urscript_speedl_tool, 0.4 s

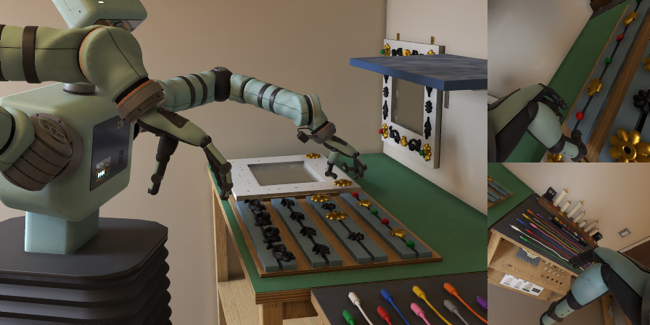R -80 232 787, 0 100 0, 98 0 -21, 81, tips 13 -10 103, 18 89 104, 3 90 105. L 242 430 1494, 2 100 0, -97 2 23, 25, tips 13 -13 91, 13 -66 91, 5 -36 63. Base. Camera 495, -1 24 97, 100 3 0

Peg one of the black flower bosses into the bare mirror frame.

speedl(in_tool([0.000, 0.000, 0.000, 0.00, 0.00, 0.00]), a=5) # right
rq_move(0) # right
set_thumb([0.000, 0.000, 0.000]) # right
set_index([0.000, 0.000, 0.000]) # right
set_middle([0.000, 0.000, 0.000]) # right
speedl(in_tool([0.248, -0.038, 0.000, -0.02, 0.00, 0.00]), a=5) # left
rq_move(180) # left
set_thumb([0.000, 0.003, 0.000]) # left
set_index([0.000, -0.002, 0.000]) # left
set_middle([0.000, 0.000, 0.000]) # left
set_base([0.000, 0.000, 0.000])
